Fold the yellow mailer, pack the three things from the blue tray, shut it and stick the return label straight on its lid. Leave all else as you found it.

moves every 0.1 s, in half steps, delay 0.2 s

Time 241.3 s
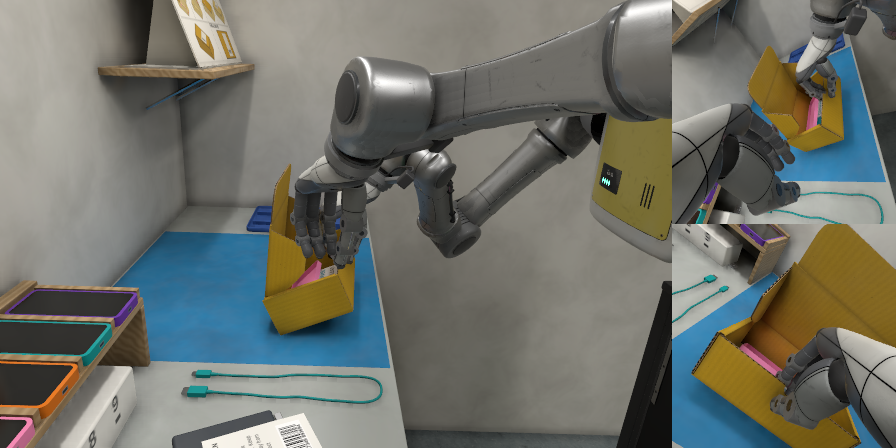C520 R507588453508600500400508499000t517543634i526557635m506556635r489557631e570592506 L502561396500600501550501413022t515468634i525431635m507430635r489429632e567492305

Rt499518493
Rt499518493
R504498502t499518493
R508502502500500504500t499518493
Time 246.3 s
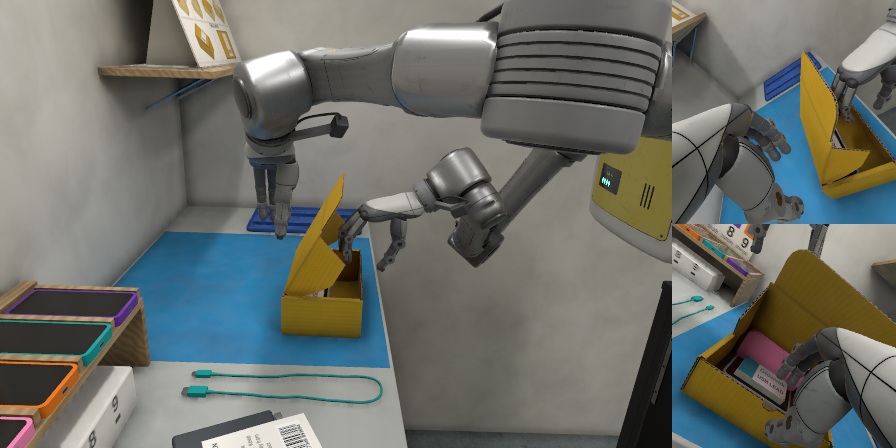C520 R518589456471596500404471501049t513518634i525583635m507583636r489583631e588602517 L481562428501600501514500401053t513484634i525415635m507415635r488414632e540501338

R520482565499492506500 L515524566e484510548
R509488534500496504500e539510511 L511512531
R503492520e557556421 L508506511
R504490518500500504500e575582329 L507506508
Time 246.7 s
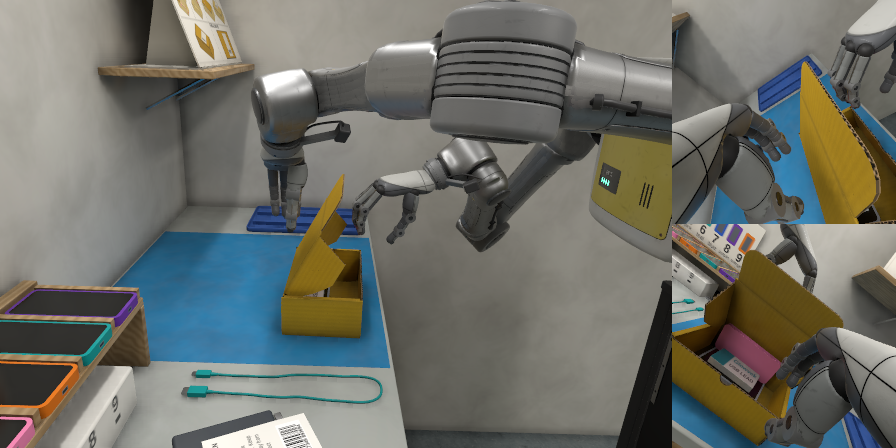C520 R524583473465594497407465493049t513518634i525583635m507583636r489583631e598600535 L484568448501600499513499401053t513484634i525415635m507415635r488414632e535503352

R505496525e579570275 L508506511
R505500525e556532275 L509504514
R507502517e529502332 L507504513
Re511496418
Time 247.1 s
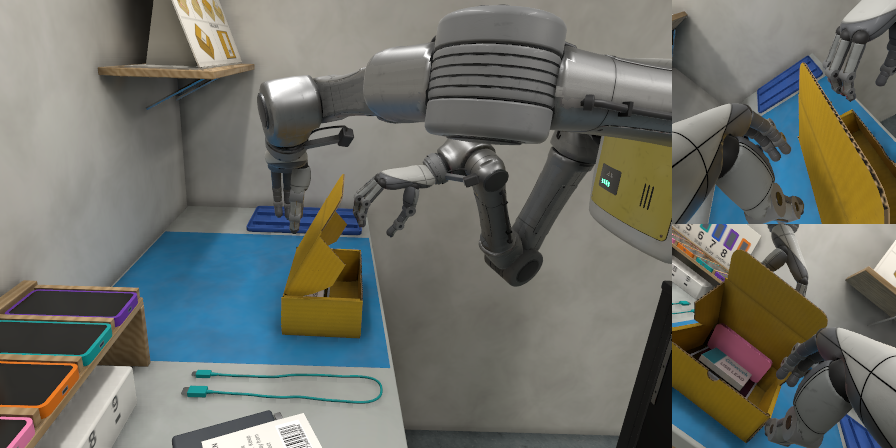C520 R524581478463593495408463492049t513518634i525583635m507583636r489583631e612613505 L485569451500600500514500401053t513484634i525415635m507415635r488414632e534503354

R502500501 L503500504
hold
hold
hold
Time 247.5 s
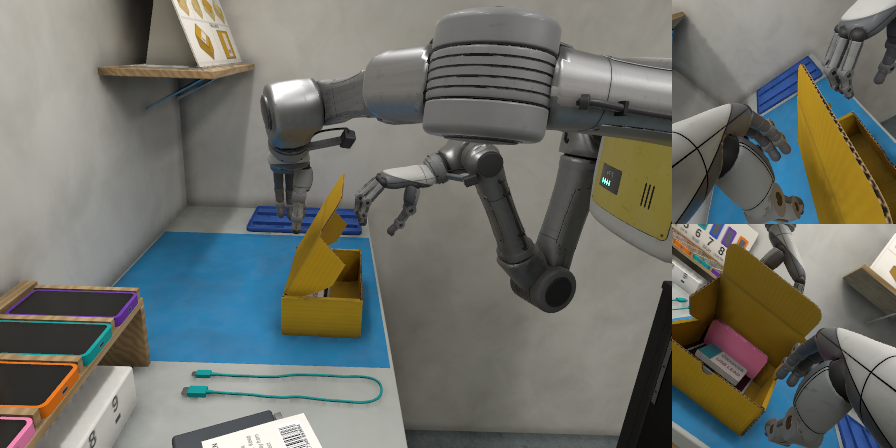C520 R525581480463593496408462492049t513518634i525583635m507583636r489583631e616614483 L485570453500600500514500401053t513484634i525415635m507415635r488414632e534504356

hold
R502498496 L502496496
hold
hold
